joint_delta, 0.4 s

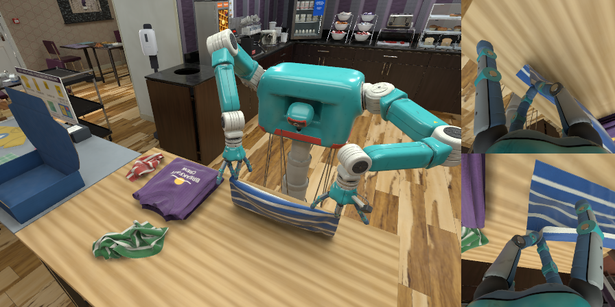R joints 127 30 -140 99 -39 28 160, 483 -119 1009, 15 11 -98, 38 91 16, 0, tips 0 -7 125, 75 0 122, 0 5 127, -75 0 122. L joints 69 57 -65 100 -95 89 60, 471 253 987, 0 0 -100, 100 8 0, 0, tips 0 2 123, 85 0 118, 0 -11 123, -76 0 122. Torso joints 507. Base. Camera 1112 249 1590, -71 -44 -55, -51 86 -2

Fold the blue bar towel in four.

R426476514397503525463500t500528479i501500500m500456464r500500500 L494448483391475474439500t500478482i500500500m500533474r500500500 B500500500
